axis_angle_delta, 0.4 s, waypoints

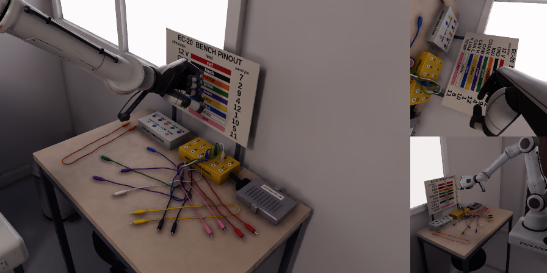R 742 -145 284, 62 -60 -50, 70 72 0, 5, tips 24 48 155, 25 86 157, 9 62 105, -14 57 94, -30 55 85. Base. Camera 54 -709 778, 64 52 -57, 66 -75 6

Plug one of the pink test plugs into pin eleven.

position: 0.0 0.0 -9.9; thumb: 0.0 0.0 0.0; index: 0.0 -0.1 0.0; middle: 0.0 0.0 0.0; ring: 0.0 0.0 0.0; little: 0.1 0.0 0.0
